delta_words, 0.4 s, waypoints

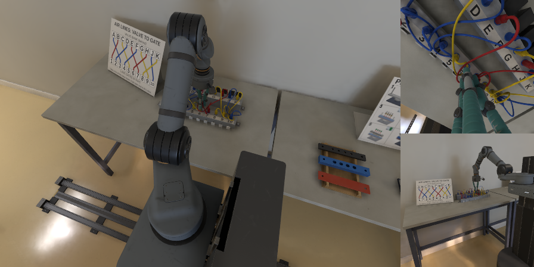R 7 711 678, 0 100 0, 32 0 95, 13. Base. Camera 797, 0 82 58, 100 0 0

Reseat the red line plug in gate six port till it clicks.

R up 9 away 2 tipaway 0 close 13 B501500500
